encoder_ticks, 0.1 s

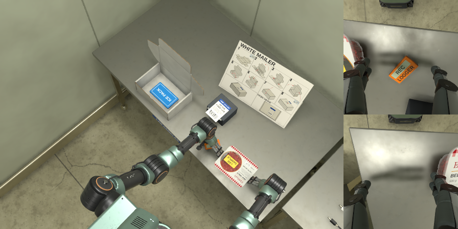R joints 41 -4 44 3 -83 -87, 623 -168 841, 3 11 -99, 0 99 11, 126, tips 0 -75 145, 12 72 148, -12 72 148. L joints 40 -5 44 3 -82 -87, 624 163 840, 4 -12 -99, 0 99 -12, 126, tips 0 75 145, 12 -73 147, -12 -73 147. Torso joints 808. Base. Camera 91 -172 2672, 26 30 -92, 69 -72 -4
2512,1999,2548,2085,1109,1054,126,0,-75,145,12,72,148,-12,72,148,2508,1993,2553,2080,1113,1054,126,0,75,145,12,-73,147,-12,-73,147,808,0,0,2048

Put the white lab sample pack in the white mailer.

2509,1999,2563,2099,1098,1052,126,0,-75,145,12,78,145,-12,84,142,2500,1994,2576,2096,1101,1058,126,0,76,145,12,-83,142,-12,-80,144,808,0,0,2048
